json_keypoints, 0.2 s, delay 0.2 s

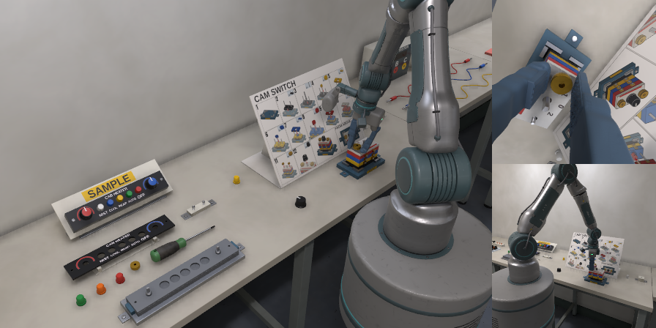R 446 -176 94, 11 6 -99, 88 45 13, 29. Base. Camera -475 775 956, 69 -42 -59, -52 -86 0
{"arm": {"points": [432.0, -183.1, 213.1, 423.8, -187.4, 90.9, 467.4, -165.1, 97.2]}, "base": [0.0, 0.0, 0.000]}

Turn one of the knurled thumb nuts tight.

{"arm": {"points": [432.9, -184.2, 212.7, 427.5, -192.0, 90.6, 455.9, -152.0, 96.8]}, "base": [-0.1, 0.1, 0.000]}
